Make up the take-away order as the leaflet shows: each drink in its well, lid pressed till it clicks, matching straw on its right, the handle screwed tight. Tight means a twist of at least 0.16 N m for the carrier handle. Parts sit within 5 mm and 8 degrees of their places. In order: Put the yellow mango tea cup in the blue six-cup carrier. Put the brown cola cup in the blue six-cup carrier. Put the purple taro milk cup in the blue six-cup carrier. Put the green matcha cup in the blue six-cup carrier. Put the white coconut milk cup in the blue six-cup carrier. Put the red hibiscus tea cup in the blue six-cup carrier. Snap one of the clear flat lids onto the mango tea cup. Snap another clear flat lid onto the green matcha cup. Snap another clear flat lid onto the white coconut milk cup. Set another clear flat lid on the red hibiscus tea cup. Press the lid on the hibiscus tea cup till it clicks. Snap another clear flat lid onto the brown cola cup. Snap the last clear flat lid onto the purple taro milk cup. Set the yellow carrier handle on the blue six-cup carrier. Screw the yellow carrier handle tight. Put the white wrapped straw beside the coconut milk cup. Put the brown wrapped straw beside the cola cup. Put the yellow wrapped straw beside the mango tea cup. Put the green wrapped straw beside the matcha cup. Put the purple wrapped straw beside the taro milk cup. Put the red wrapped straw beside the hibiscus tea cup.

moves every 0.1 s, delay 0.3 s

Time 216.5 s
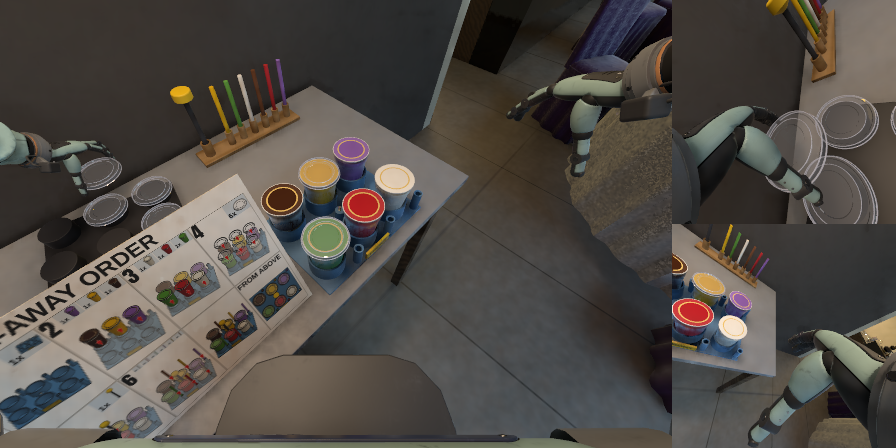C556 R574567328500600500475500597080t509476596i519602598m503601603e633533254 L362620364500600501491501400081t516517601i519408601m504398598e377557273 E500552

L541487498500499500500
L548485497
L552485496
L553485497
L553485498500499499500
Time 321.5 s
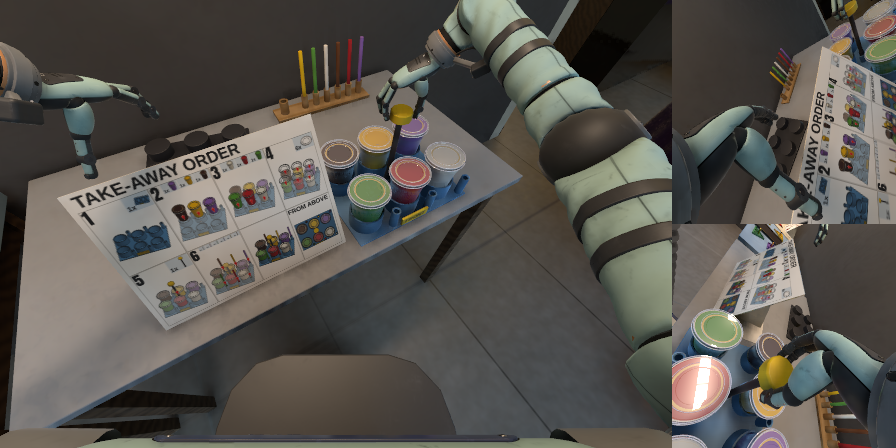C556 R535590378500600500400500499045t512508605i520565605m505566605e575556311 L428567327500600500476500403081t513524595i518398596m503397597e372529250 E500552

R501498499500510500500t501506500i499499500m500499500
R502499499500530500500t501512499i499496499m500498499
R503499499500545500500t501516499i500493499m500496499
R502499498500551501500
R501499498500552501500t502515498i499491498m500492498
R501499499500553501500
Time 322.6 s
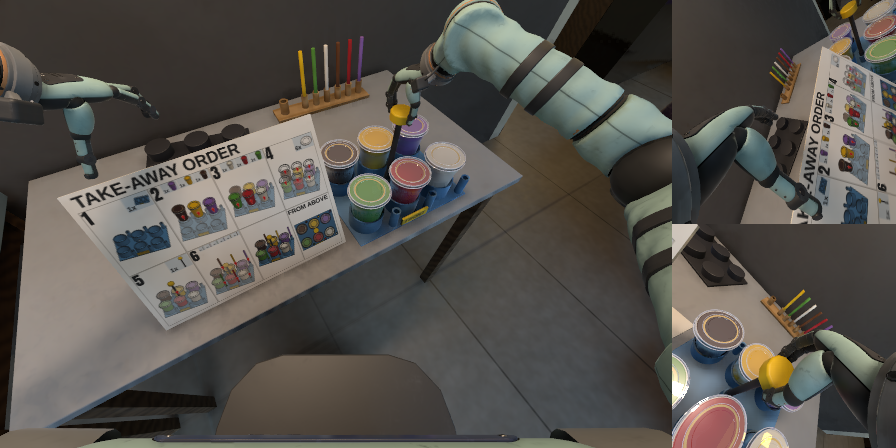C556 R536590378500600499472500596040t511511604i520563605m506564605e594556304 L428567327500600500476500403081t513524595i518398596m503397597e372529250 E500552

R501499498500553499500
R501499498500553499500
R501499498499554499500
R500498497499545499500
R500498497500524499500
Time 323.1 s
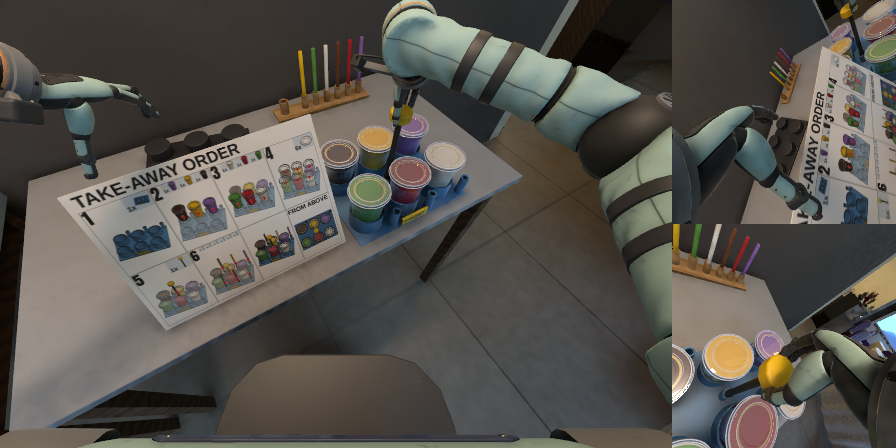C556 R536590378499600500566501575041t513511604i520564606m505564605e576549311 L428567327500600500476500403081t513524595i518398596m503397597e372529250 E500552

R500498498500507499500
hold
hold
R500498498500498500500t500508499i499494499m500495499
R500498498500497500500t500501500i500499500m500499500
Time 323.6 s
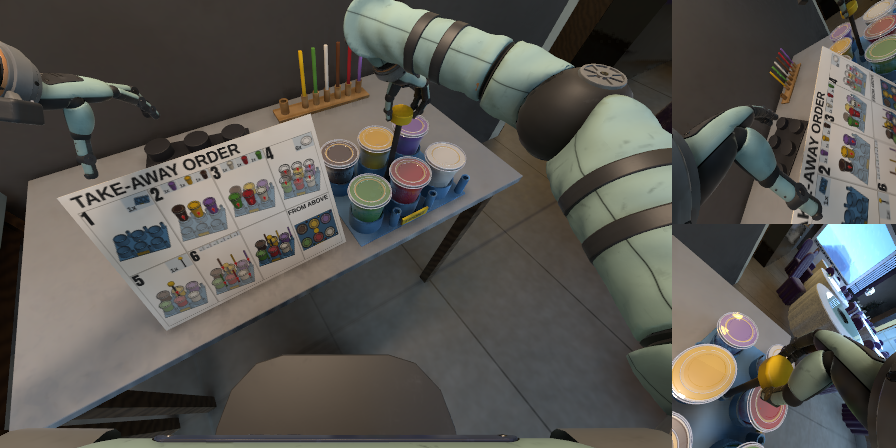C556 R537590378500600500595500532041t513510604i520564606m505564605e563546312 L429567327500600500476500403081t513524595i518398596m503397597e372529250 E500552

R500498498500496500500t500499500i500501500m500501500
R500498498500492500500t500498500i500501500m500501500
R500499498500480501500t500498500i500502500m500502500
R501499499500467501500t500497500i500502500m500502500
R501499499500457500500t500499500m500502500
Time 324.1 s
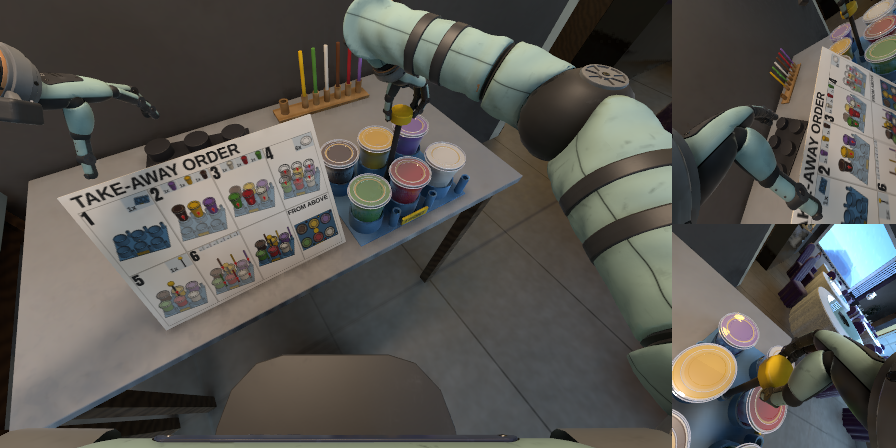C556 R536590378500600500593500538044t514509604i520566606m505565605e565546312 L428567327500600500476500403081t513524595i518398596m503397597e372529250 E500552

R501499499500453500500i500501500
R501498499500451501500
R501498499500451501500
R501499499500451501500i500502500m500501500
R500499499500451501500t499501500
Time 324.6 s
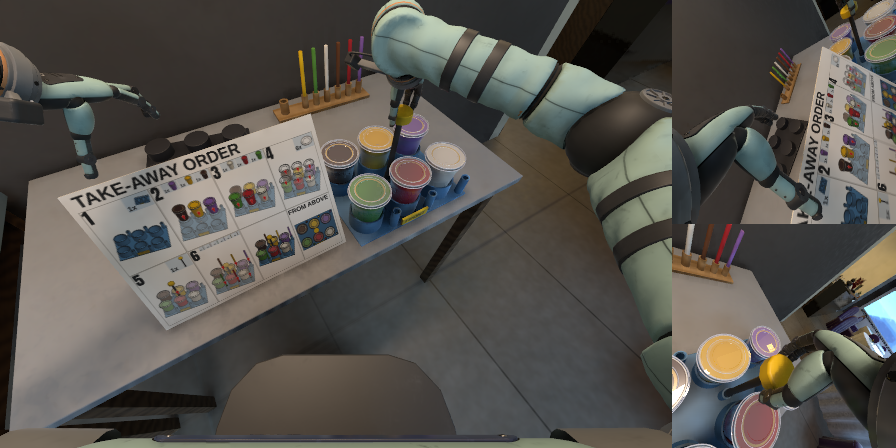C556 R536590378500600500553500585048t514507604i520568606m505568605e581551310 L429567327501600500476500403081t513524595i518398596m503397597e372529250 E500552

R501499499500451501500
R501499500500454501500
R501498500501472501500t500501500
R501499499500490501500
hold
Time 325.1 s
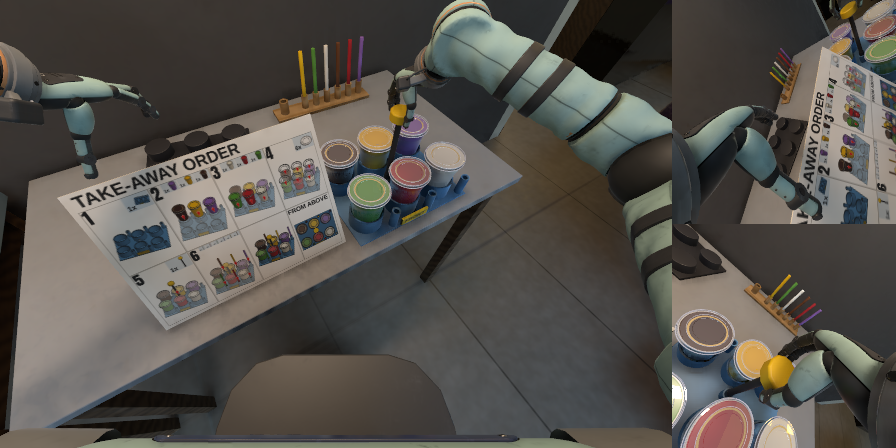C556 R536590378501600500455501590049t513508604i520570606m505569605e595559304 L428567327500600500476500403081t513524595i518398596m503397597e372529250 E500552

Rt500501500
R500498499t500503500i500498500m500497500
Rt500506500i500496500m500495500
hold
Rt499500500i500495500m500495500
R501499499500504500500i500495500m501500500
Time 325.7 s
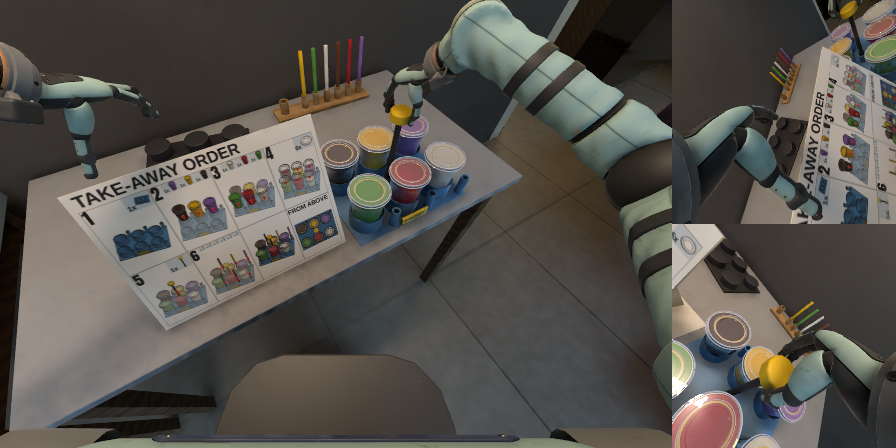C556 R536590378500600500441500581047t513509604i520570606m505569605e595560304 L428567327500600500476500403081t513524595i518398596m503397597e372529250 E500552

R501499499500521500500i500494500
R501499499500539499500t500504500i500499499m500498499
R501499498500547500500t502509500i499497499m499495499
R502499498500549500500t502515499i499495499m499493499
R502498499500550500500t502515498i499493499m500492498
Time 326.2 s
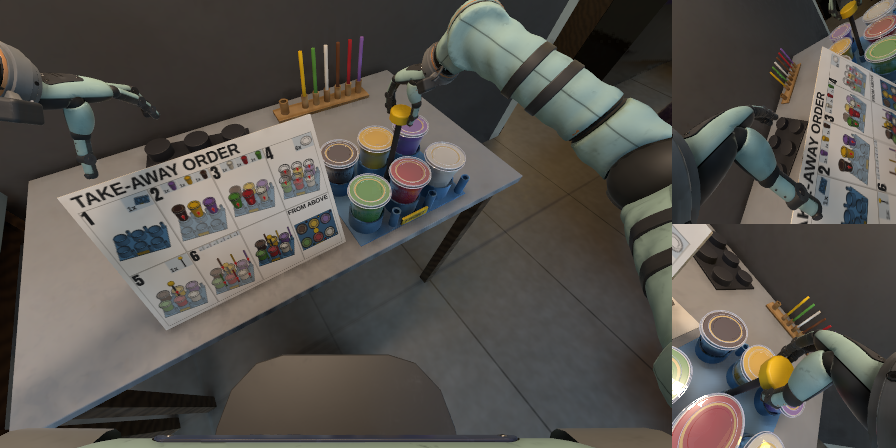C556 R536590378500600499460501592043t512509604i521564606m506566606e595557304 L428567327500600500476500403081t513524595i518398596m503397597e372529250 E500552

R501499499500550499500i499491499m500491498
R501499498500549499500
R502499498500549499500
R501499498500549499500
R501498497500546499500
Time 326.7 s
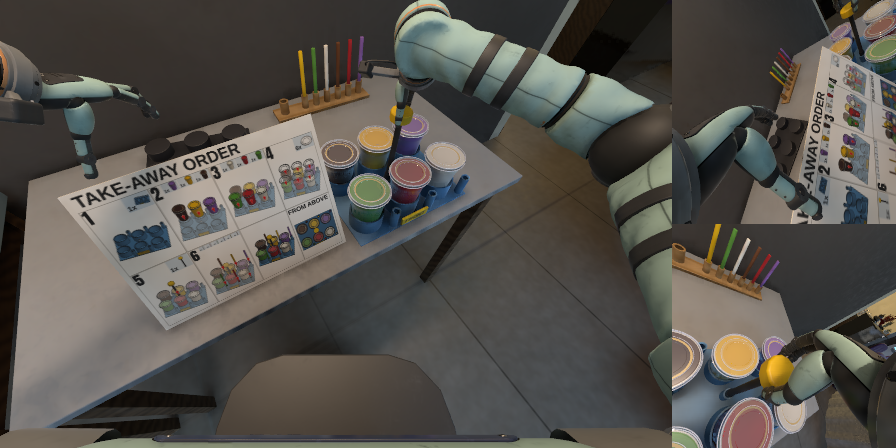C556 R536590378499600499550501587040t513512604i521564605m505565605e581551310 L428567327500600500476500403081t513524595i518398596m503397597e372529250 E500552

R501498497500529499500
hold
R501498497500502500500
hold
hold
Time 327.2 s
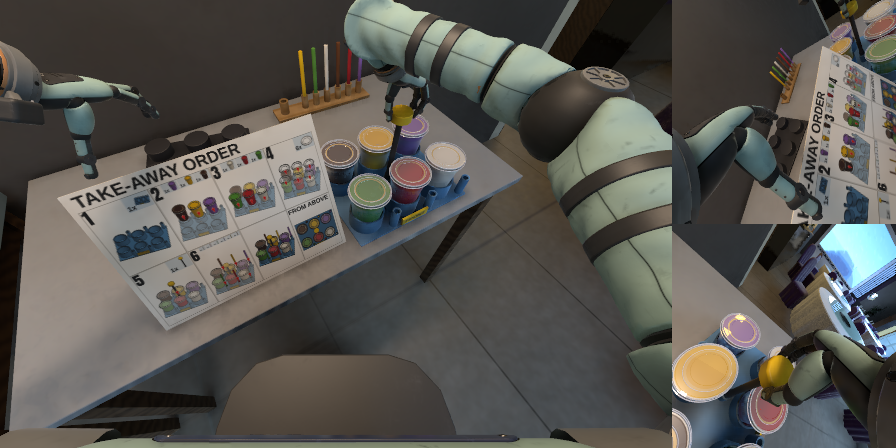C556 R537590378500600500595500533040t513511604i521564605m505565605e563546312 L429567327500600500476500403081t513524595i518398596m503397597e372529250 E500552

R501498497500498500500t501511499i499494499m500495499
R501498497500496500500t500504500i500498500m500498500
R501498498499495500500t500499500i500501500m500501500
R501498498500493500500t499498500i500501500m500501500
R501499498500480500500t499498500i500502500m500502500
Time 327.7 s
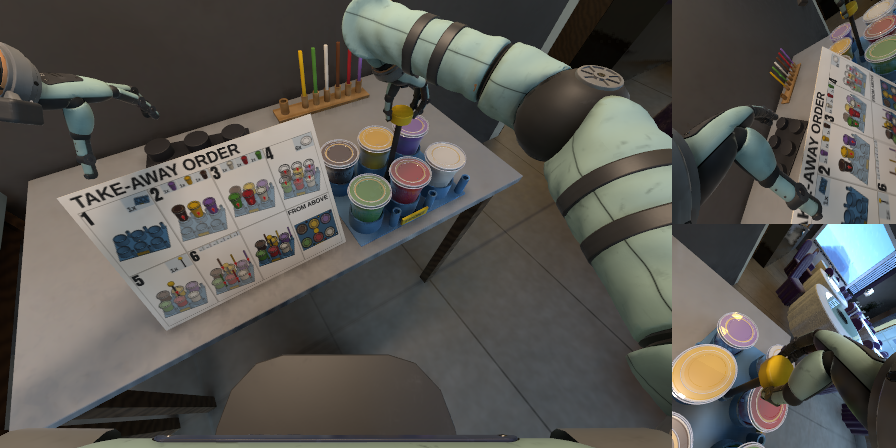C556 R537590378500600500594500533040t513511604i521564606m505565605e563546312 L429567327500600500476500403081t513524595i518398596m503397597e372529250 E500552

R501499499500465501500t499498500i500502500m500502500
R501499499500456501500i500502500m500503500
R501499499500452500500
R500499499500450500500i500502500
R500499499500449501500
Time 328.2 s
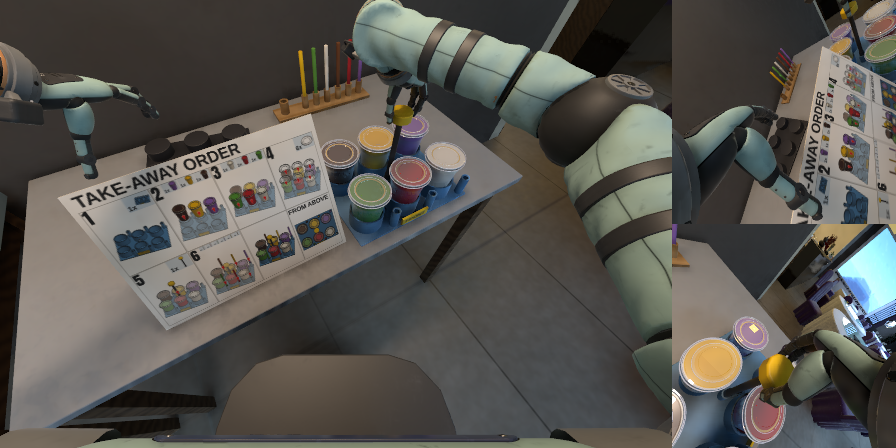C556 R536590378500600500573500568046t513509605i521567606m505568606e578550311 L429567327501600500476500403081t513524595i518398596m503397597e372529250 E500552

R500498499500449501500t500501500
R501498499500449501500i499501500
R501499499500450501500
R501499499500453501500
R501498500500471502500
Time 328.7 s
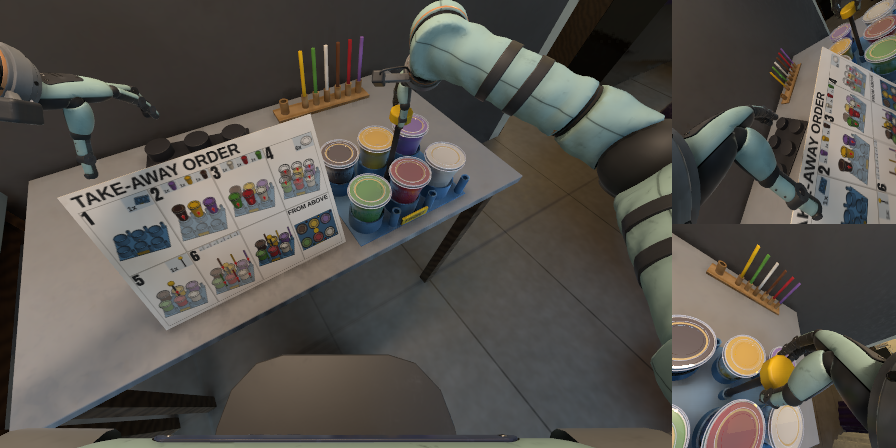C556 R536590378501600500496500600049t513508605i521569606m505570606e592556306 L428567327500600500476500403081t513524595i518398596m503397597e372529250 E500552

R500499500500490502500
hold
Rt499500500
Ri500498500m500497500
Ri500496500m500495500
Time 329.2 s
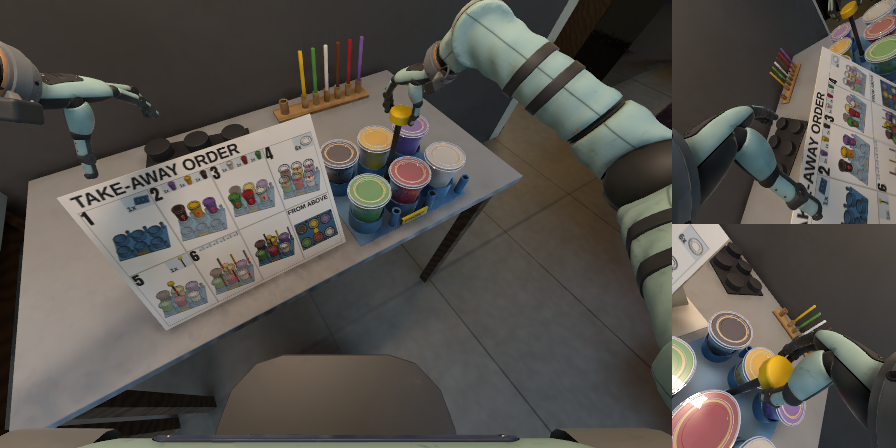C556 R536590378500600500437500578048t513509605i520570606m505570606e595560303 L428567327500600500476500403081t513524595i518398596m503397597e372529250 E500552

Rm500495500
Ri500495500m500494500
Ri500495500m500494500
R501498498i500494500m500500499
R501498498500504500500i500494500
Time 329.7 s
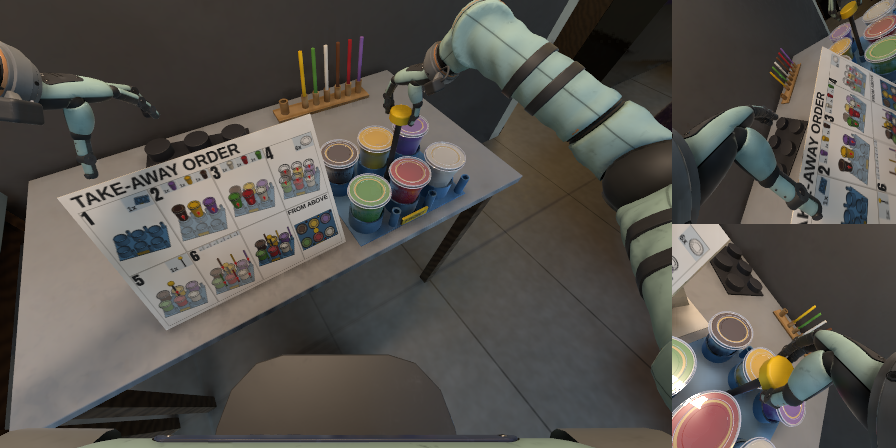C556 R536590378500600500437500578045t513508605i520566606m505565606e595560304 L428567327500600500476500403081t513524595i518398596m503397597e372529250 E500552

R501499498500522499500t500505500i500497500m500496499
R502499498500541499500t501511500i500496499m500492499
R502499498500549500500t502516498i499493498m500491498
R502499499500551500500t502514498
R502499498500552500500
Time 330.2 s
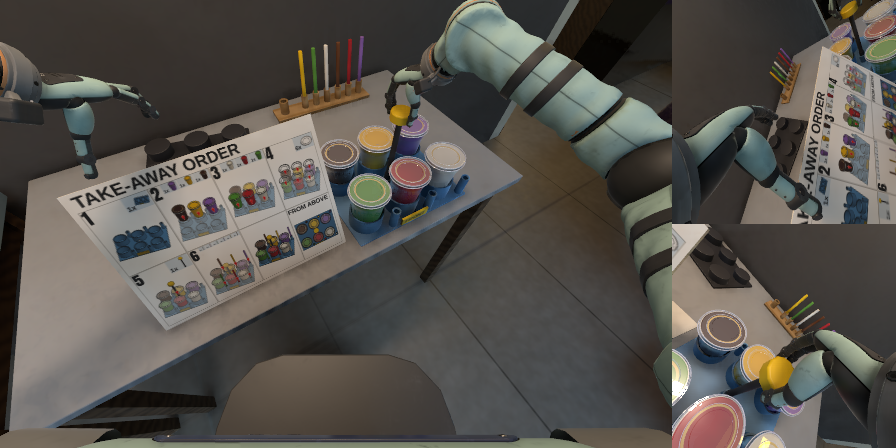C556 R536590378500600500465501594042t512509605i520563606m505564606e595558304 L428567327500600500476500403081t513524595i518398596m503397597e372529250 E500552

R502499498500550500500m500491498
R501498498500540499500t501512499
R501498497500530499500
R501498497500526499500
R501498497500525500500
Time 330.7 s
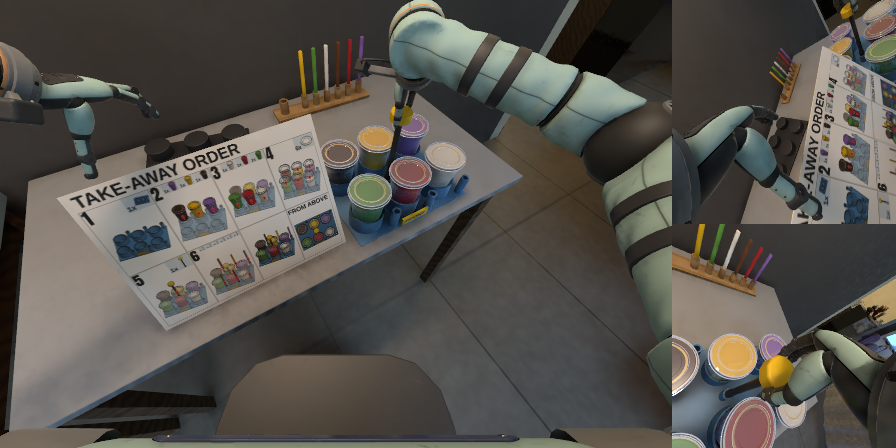C556 R536590378499600500551501586040t513511604i521563605m505564605e582551309 L429567327500600500476500403081t513524595i518398596m503397597e372529250 E500552

R501499497500525500500
R501499497500524499500
R501498497500524500500
R500498497499523500500
R500498497499515500500
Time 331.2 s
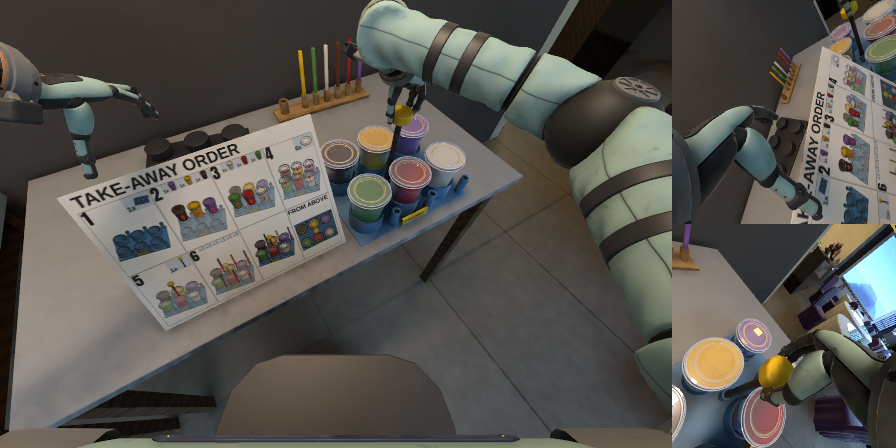C556 R536590378500600500583500556040t514510605i521563605m505564605e572548311 L428567327500600500476500403081t513524595i518398596m503397597e372529250 E500552

R500498497500505500500
hold
hold
Rt500506499i499496499m500496499
Rt500501500i500500501m500500501
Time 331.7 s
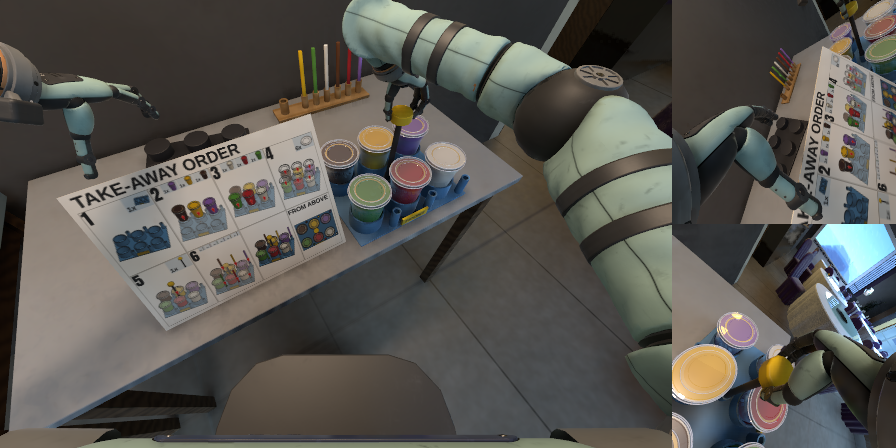C556 R537590378500600500595500532040t514510605i521563605m505564606e562546312 L429567327500600500476500403081t513524595i518398596m503397597e372529250 E500552

Rt500499500i500501500m500501500
Rt500498500i500502500m500502500
Rt500498500i500502499m500502499
Rt500497500i500502500m500502500
Rt500494500i499509500m500508500
Rt499497500i499508500m500507500
Ri499505500
Rm500501500
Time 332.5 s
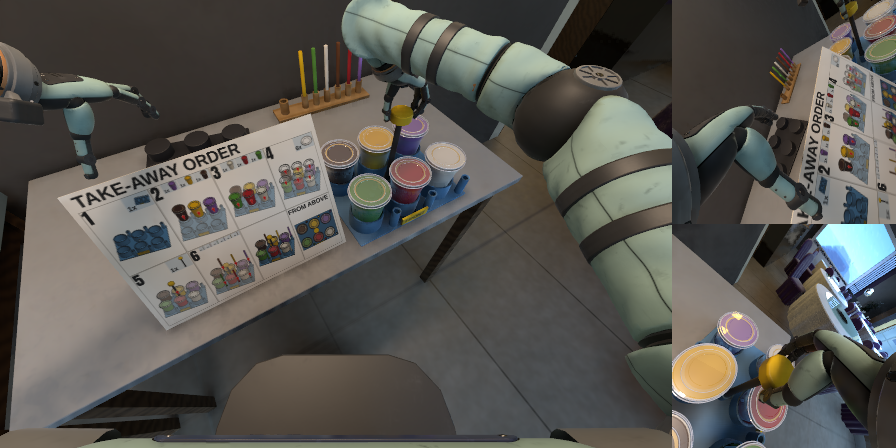C556 R536590378500600500595500532050t514506605i521569606m505569606e562546312 L429567327500600500476500403081t513524595i518398596m503397597e372529250 E500552

hold
Rm500499500
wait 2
R501499498500482500500t500504500i500496500m500496500
R501499499500468500500
R503498499501477500500t500504500
R503498498501491501500t500504500i500499500m500498499
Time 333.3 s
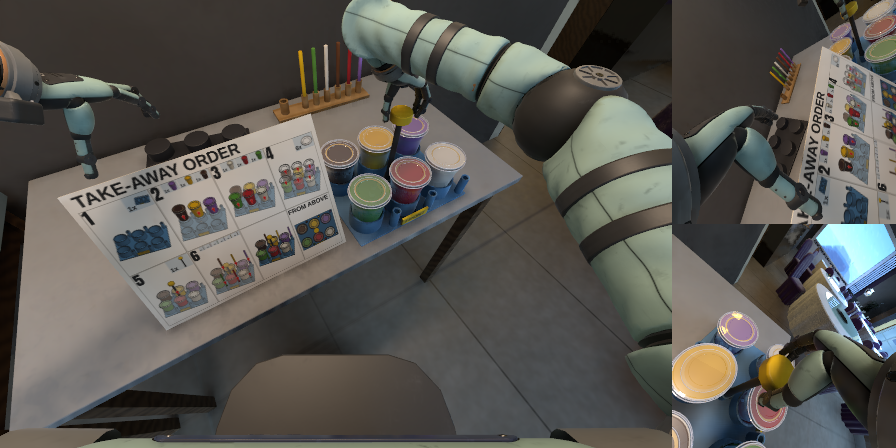C556 R536590378500600500593500536056t513505605i520574606m505573606e562546312 L429567327500600500476500403081t513524595i518398596m503397597e372529250 E500552

R501498498500498501500t500501500i500499500m500500499
hold
Rt500502500i500498500m500497500
Rt500504500i500496500m500495501
Rt500504500i500496500
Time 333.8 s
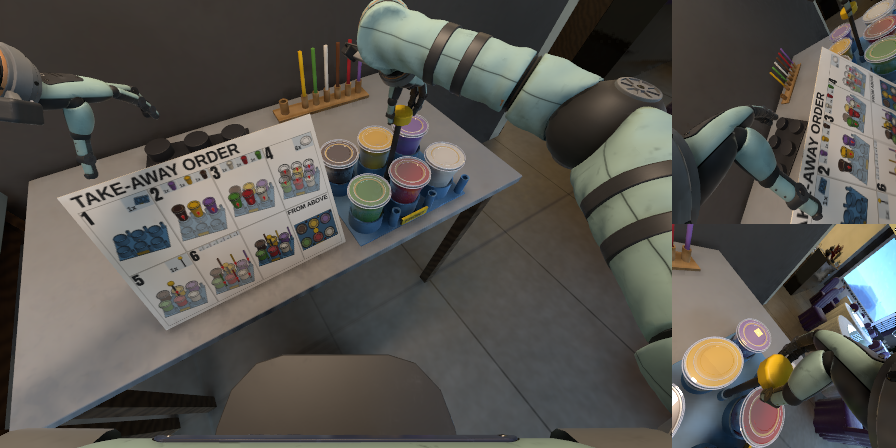C556 R536590378500600500579500561048t513509605i520570606m505570605e573548312 L428567327500600500476500403081t513524595i518398596m503397597e372529250 E500552

Rt499500500i500495500m500495500
R501499499500502500500t500499500i500498500m500500499
R500499499500511500500t500505500m500497499
R500499498500521500500t501512499i500497499m500496499
R500499498500526500500t501516498i499494499m500493499
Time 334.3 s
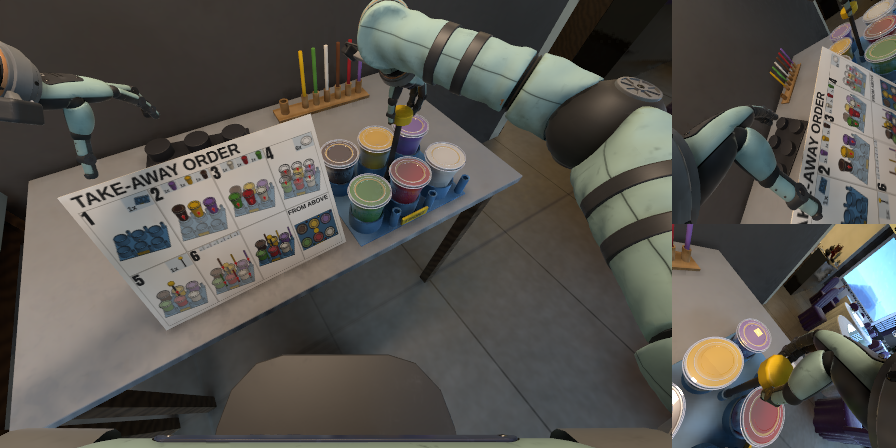C556 R537590378500600500580500560043t513510605i520566606m505565606e573548312 L429567327500600500476500403081t513524595i518398596m503397597e372529250 E500552

R501498498500525500500
R501498498500515500500t502514498i499492499m500491498
hold
hold
Rt502514498
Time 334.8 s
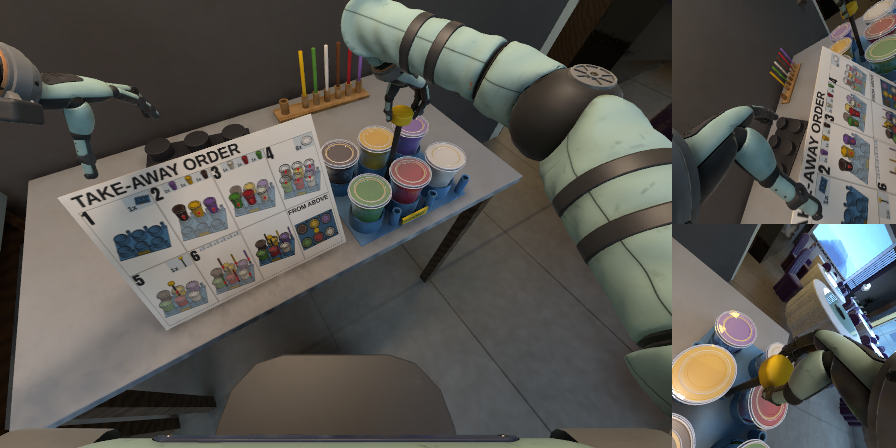C556 R537590378500600500597500525041t512512605i520566605m505566605e560546312 L429567327500600500476500403081t513524595i518398596m503397597e372529250 E500552

Rt501511499i499495500m500494499
Rt500504500i500498500m500498500
Rt500499500i500501500m500501500
Rt500499500i500501500m500501500
Rt500498500i500502500m500502500
Rt500498500i500502500m500502500
Rt500495500i500506500m500506500
Rt500495500i500506500m500506500
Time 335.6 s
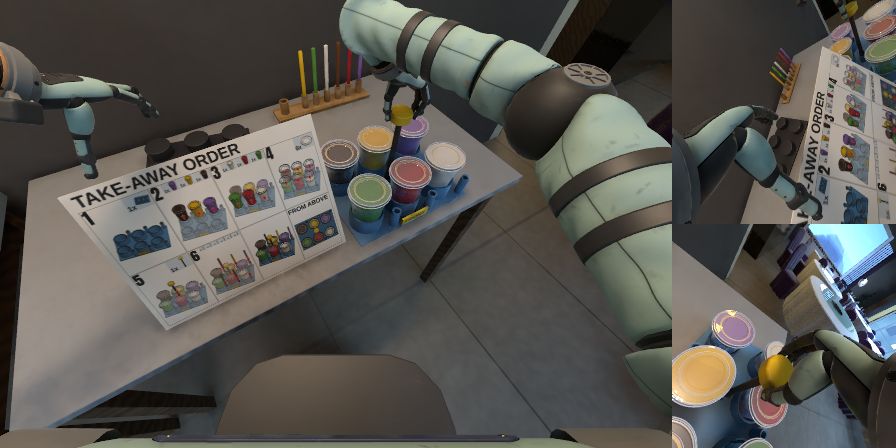C556 R536590378500600500597500525045t512510605i520568606m506568606e559546312 L429567327500600500476500403081t513524595i518398596m503397597e372529250 E500552

hold
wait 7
R502498498
hold
hold
hold
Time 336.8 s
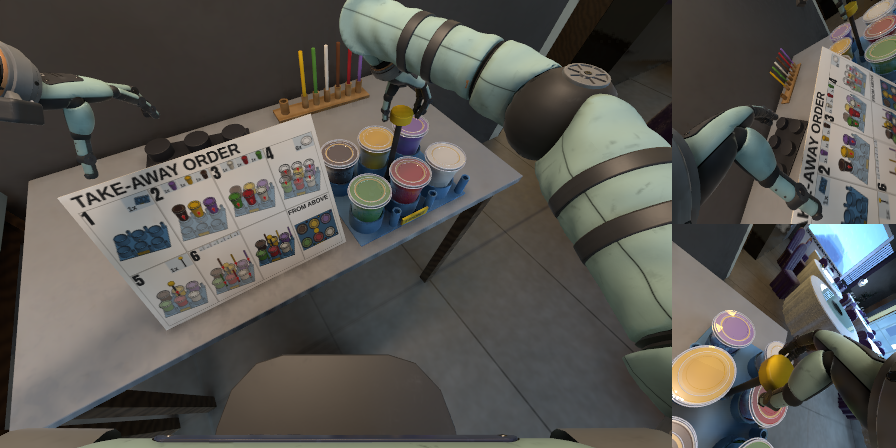C556 R536590378500600500597500525056t512505605i520574606m506574606e560546312 L429567327500600500476500403081t513524595i518398596m503397597e372529250 E500552

R501499498500478500500t500504500i500496500m500496500
R501499499500459500500
R503498498501470500500
Rt500502500i499500500
R500498499t500507500i499497500m500496499
Rt500500499i500500499m500499500
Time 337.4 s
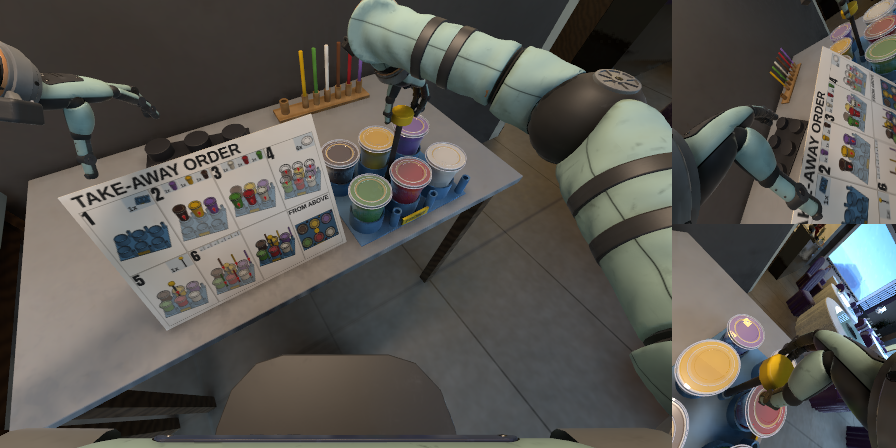C556 R537590378500600500585500553051t513507605i520571606m506571606e570548312 L429567327501600500476500403081t513524595i518398596m503397597e372529250 E500552

R500498499t500504499i500497499m500496499
R502498499500500500500t501508499i500496499m500496499
R502499498500502500500t501514499i500492500m500492499
R502499498500511500500
R501499499500521500500t501513498i499493500m500492499
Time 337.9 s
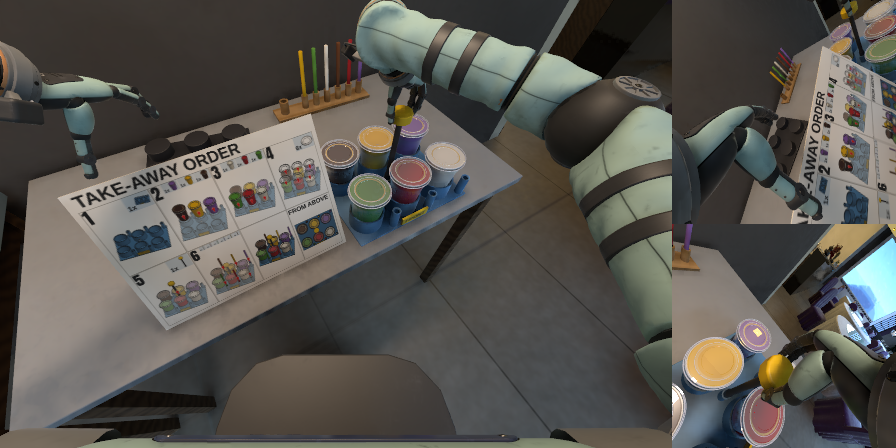C556 R536590378500600500580500560044t512511604i520568605m506567605e573548312 L429567327501600500476500403081t513524595i518398596m503397597e372529250 E500552

R501499499500525500500t501514498
R501499498500524500500i499494499
R501499498500515500500
hold
hold
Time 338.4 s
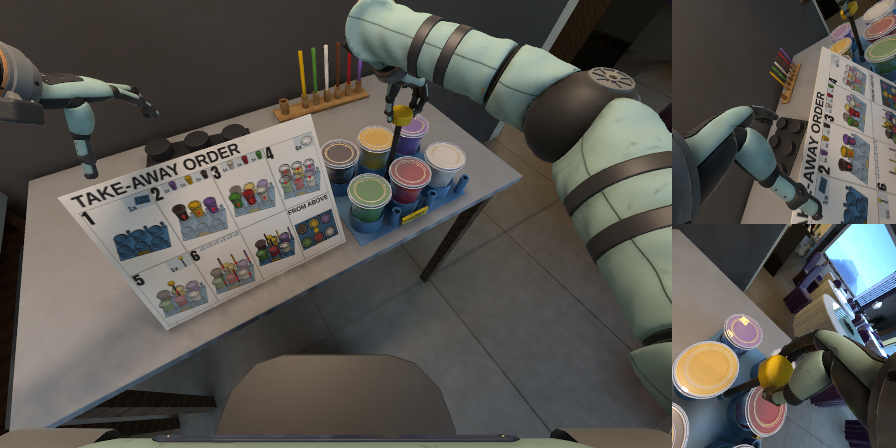C556 R537590378500600500594500533040t511512604i520565605m506565605e561546313 L429567327500600500476500403081t513524595i518398596m503397597e372529250 E500552

Rt506514498m499492498
Rt504511499i499496500m499494499
R501499498500501500500t501504500i500499500m500498500
Rt499500500i500501500m500501500
Rt499499500i500501500m500501500
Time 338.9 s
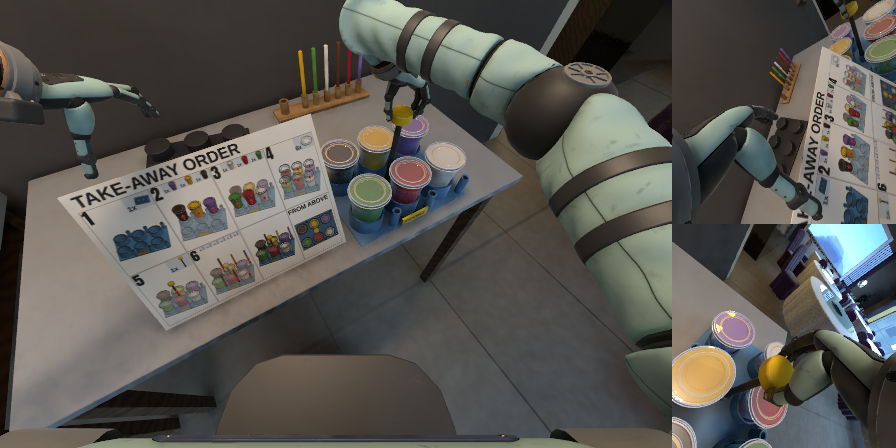C556 R536590378500600500597500525040t511512604i520565605m506566605e560546312 L429567327500600500476500403081t513524595i518398596m503397597e372529250 E500552

Rt500498500i500502500m500502500
Rt500497500i500502500m500502500
Rt501494500i500506500m500506500
Rt502495500i499506500
hold
Rt502499500m499502500
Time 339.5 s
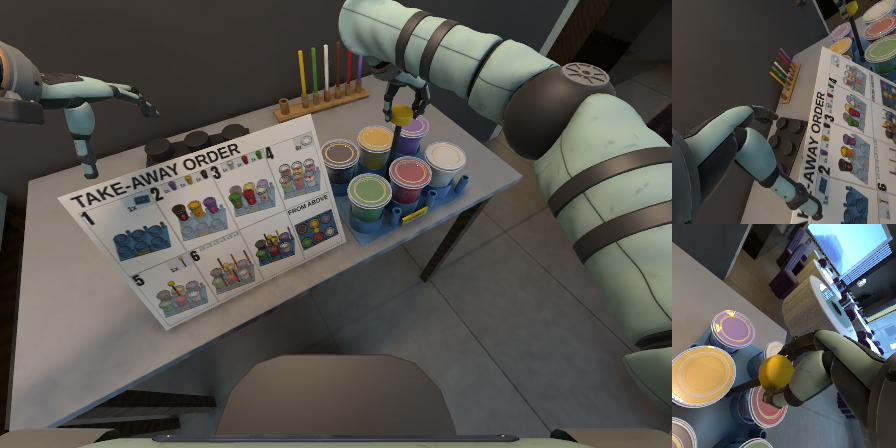C556 R536590378500600500597500525046t510509604i521568605m506569606e559546312 L429567327500600500476500403081t513524595i518398596m503397597e372529250 E500552

hold
R502498498
hold
hold
hold
R501499499500478500500t501501500m500499500
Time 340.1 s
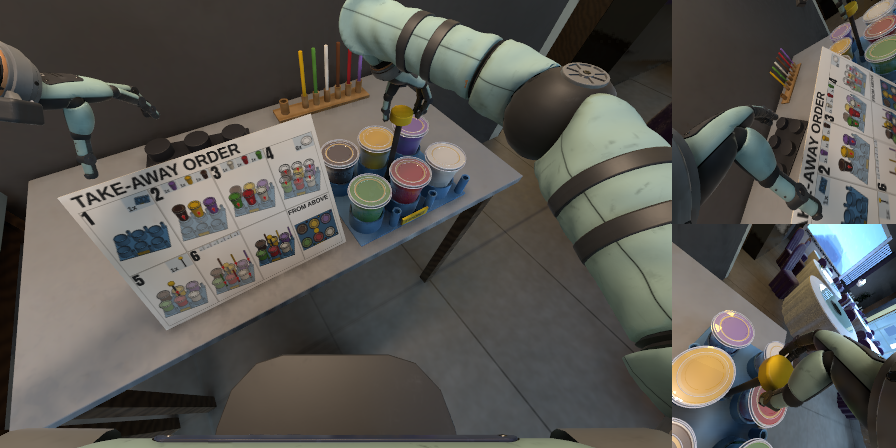C556 R537590378500600500597500525055t512505604i520573605m505574606e559546312 L429567327500600500476500403081t513524595i518398596m503397597e372529250 E500552

R501498499500459501500t501506500i500497500m500497499
R502497498500470501500t500503500i500498500m500498500
R502498498501489500500t500503500
Rt500508500i500495500m500496500
Rt500502500i500499500m500499500
Rt500499500i500499500m500499500
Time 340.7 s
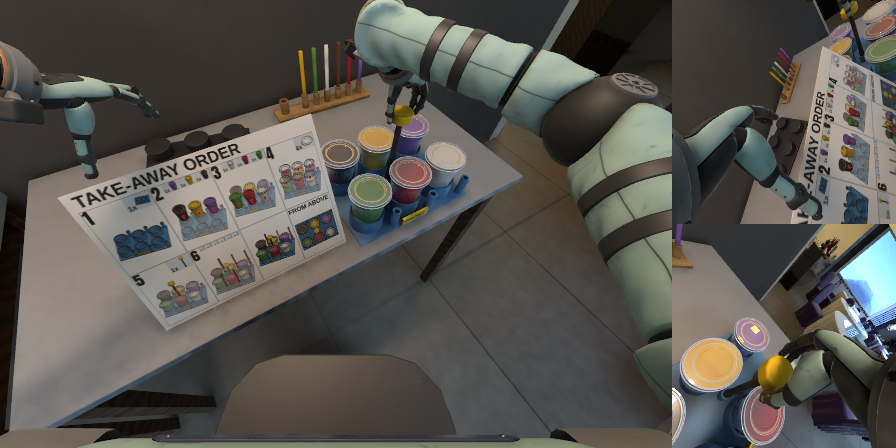C556 R536590378500600500580500560050t513509604i520571605m505572605e572548312 L429567327500600500476500403081t513524595i518398596m503397597e371529250 E500552

hold
hold
R503499499
hold
hold
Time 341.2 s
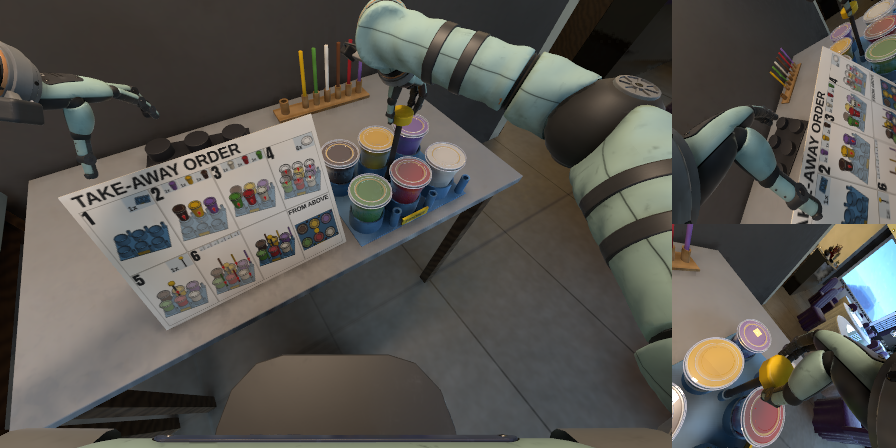C556 R536590378500600500580499560047t513510605i520569605m505570605e572548312 L429567327500600500476500403081t513524595i518398596m503397597e372529250 E500552

hold
Ri500495500m500495500
hold
Ri500495500m500495500
Ri500495500m500495500
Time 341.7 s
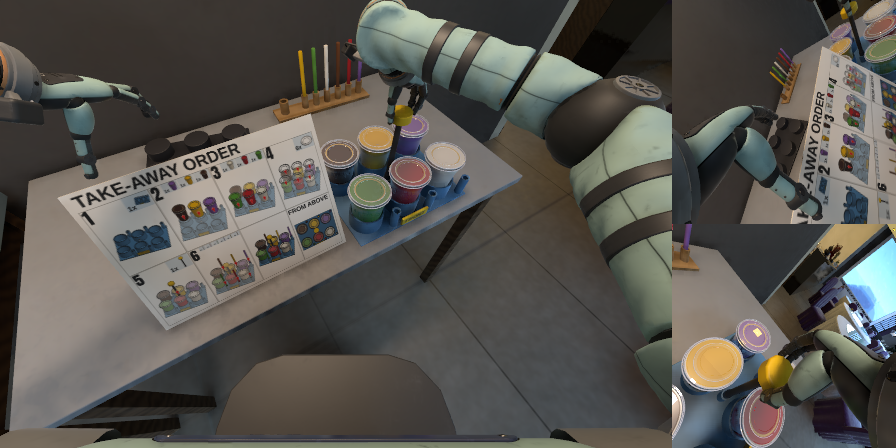C556 R537590378500600500580500560048t513509604i520569605m505570605e572548312 L429567327500600500476500403081t513524595i518398596m503397597e372529250 E500552

Ri500498500m500495500
Rt500502500i500499500m500499500
Rt500508500i500497500m500498499
Rt501514499i499495499m500496498
R500498498499506500500t501515498i499493499m500494498
R501498498499516501500t501515498i499492498m500492498
R501499498500524500500m500491498
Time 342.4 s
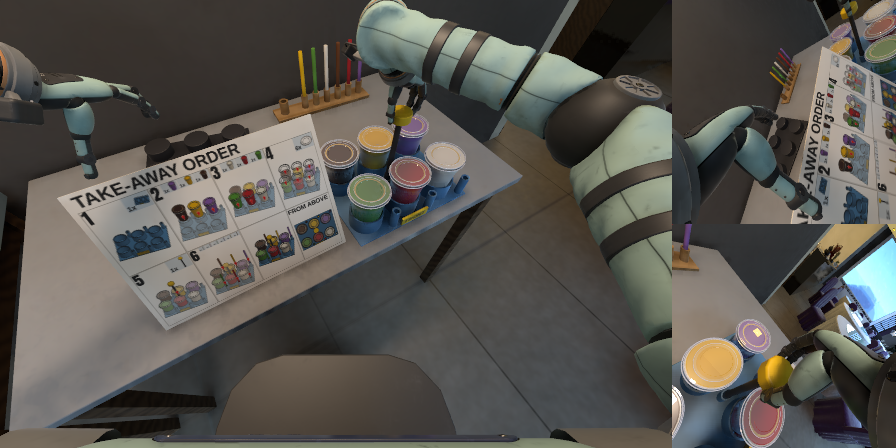C556 R537590378500600500580500560042t513510605i520564606m505564605e572548312 L428567327500600500476500403081t513524595i518398596m503397597e372529250 E500552

R501498498501527500500t504514498i499492499
R501498497501521500500
R501498497500510500500
Rt508514499
hold
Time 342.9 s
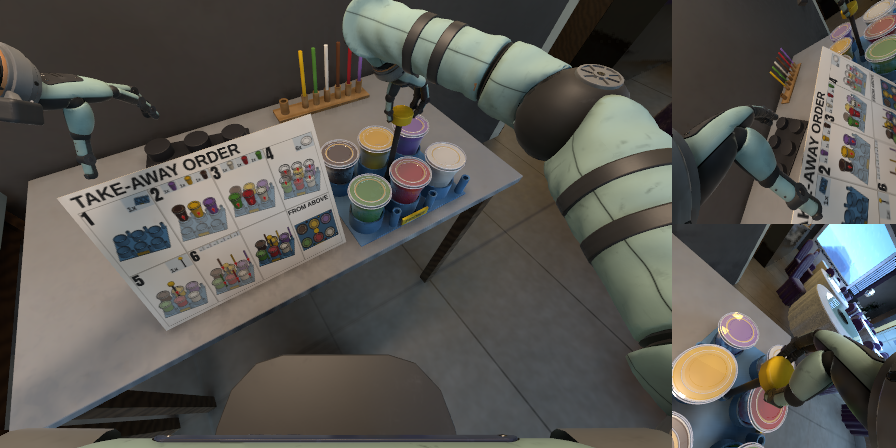C556 R537590378500600500596500527040t508511604i521563605m506565605e561545312 L429567327500600500476500403081t513524595i518398596m503397597e372529250 E500552

Rt509514499
Rt504507499i499496499m499495499
Rt499500500i500499500m500500501
Rt499499500i500501500m500501500
Rt500499500i500502500m500502500
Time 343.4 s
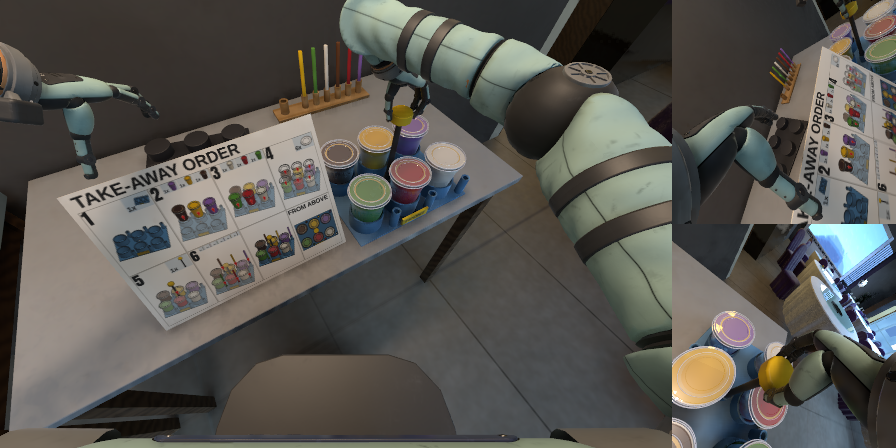C556 R537590378500600500597500525041t509510604i521563605m506565606e559545312 L429567327500600500476500403081t513524595i518398596m503397597e372529250 E500552

Rt500498500i500502500m500502499
Rt500497500i500503500m500503500
Rt502494500i499510500m500507500
Rt503496500
Rt503498500i499505500m499504500
Rt503500500
Ri499499500
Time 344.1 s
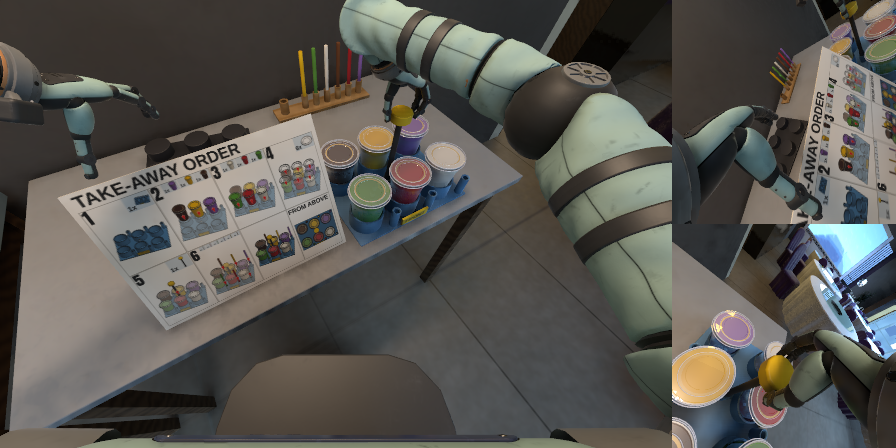C556 R536590378500600500597500525053t509506604i521571606m506571606e559545312 L429567327500600500476500403081t513524595i518398596m503397597e372529250 E500552

hold
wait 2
R501499499500478500500t500504500i500496500m500496500
R501498499500459500500t500505500i500499500m500498499
R503498498501470500500t500502500m500498500
R503498498t500502500i500499500m500499500
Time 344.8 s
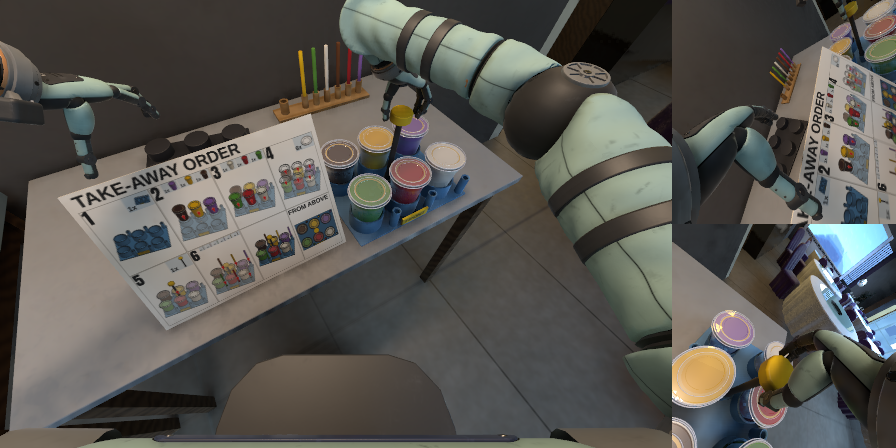C556 R536590378500600499596500529056t512505604i520574606m505573606e559545312 L429567327500600500476500403081t513524595i518398596m503397597e372529250 E500552

R501498499500498501500t500507500i500496500m500496500
R499498499t501512499i500493500m500493499
Rt501513499
Rt500498500i500499500m500498500
Rt501501500i500499500m500499500
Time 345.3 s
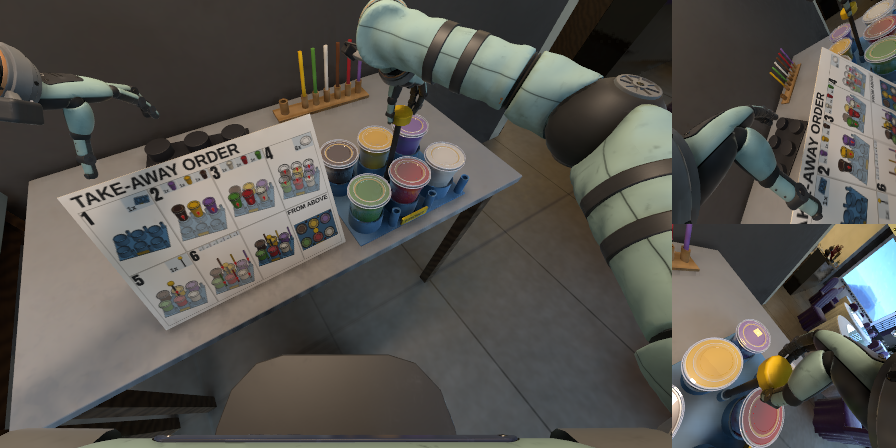C556 R536590378500600500579500561044t512511604i520569606m505568605e572548312 L428567327500600500476500403081t513524595i518398596m503397597e372529250 E500552

Rt501507499i500496499m500497499
Rt501514498i499494499m500495499
R501499499500502500500t501516498i499493499m500494499
R501499498500511500500m500494499
R502499498500521500500
